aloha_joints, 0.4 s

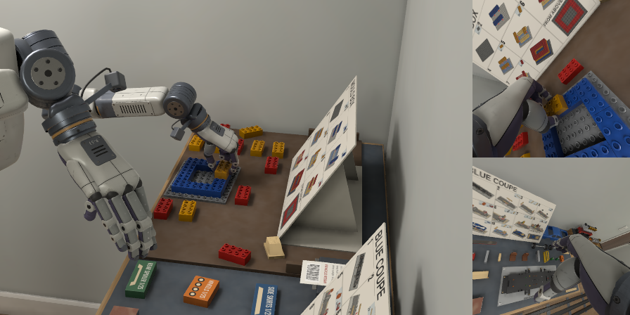R joints 106 26 -86 90 -109 85 -116, 620 -68 1224, 0 0 -100, 100 0 0, 96, tips 15 -12 123, 21 106 124, 4 106 125, -13 107 122, -28 104 102. L joints -46 29 55 119 39 -63 3, 237 615 907, -9 19 -98, -89 -47 -1, 14, tips 13 -27 124, 16 -66 125, 6 -45 63, -10 -43 56, -22 -42 51. Torso joints 764. Base. Camera 1239 -588 1742, -56 70 -45, 77 63 2
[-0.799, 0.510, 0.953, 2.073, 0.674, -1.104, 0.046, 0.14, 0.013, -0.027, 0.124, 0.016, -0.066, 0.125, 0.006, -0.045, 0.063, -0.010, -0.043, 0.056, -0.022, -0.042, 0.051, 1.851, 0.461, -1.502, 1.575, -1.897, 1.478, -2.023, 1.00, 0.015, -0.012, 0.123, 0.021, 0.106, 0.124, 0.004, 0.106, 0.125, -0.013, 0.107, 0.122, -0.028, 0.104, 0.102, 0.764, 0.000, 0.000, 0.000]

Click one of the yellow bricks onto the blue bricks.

[-0.807, 0.517, 0.969, 2.081, 0.696, -1.124, 0.046, 0.18, 0.013, -0.023, 0.124, 0.015, -0.069, 0.125, 0.006, -0.044, 0.063, -0.010, -0.043, 0.056, -0.021, -0.041, 0.052, 1.854, 0.459, -1.501, 1.574, -1.896, 1.480, -2.024, 1.00, 0.015, -0.012, 0.123, 0.021, 0.106, 0.124, 0.004, 0.106, 0.125, -0.013, 0.107, 0.122, -0.028, 0.104, 0.102, 0.764, 0.000, 0.000, 0.000]
